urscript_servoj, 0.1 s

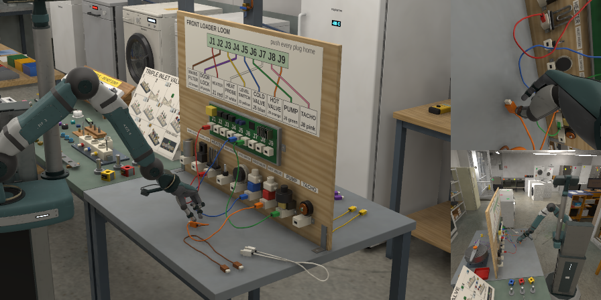R joints -90 44 108 -18 -43, 69 606 32, 41 27 -87, -55 83 0, 8, tips 15 31 124, 16 63 126, 6 44 74. Torso joints 668. Base. Camera 2051 -31 995, -88 33 -33, 35 94 -1
servoj([-1.5761, 0.7759, 1.8823, -0.3173, -0.7562])
rq_move(235)
set_thumb([0.015, 0.031, 0.124])
set_index([0.016, 0.063, 0.126])
set_middle([0.006, 0.044, 0.074])
set_torso([0.668])
set_base([0.000, 0.000, 0.0000])

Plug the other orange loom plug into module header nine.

servoj([-1.5747, 0.7707, 1.8953, -0.3255, -0.7561])
rq_move(233)
set_thumb([0.018, 0.030, 0.124])
set_middle([0.006, 0.044, 0.075])
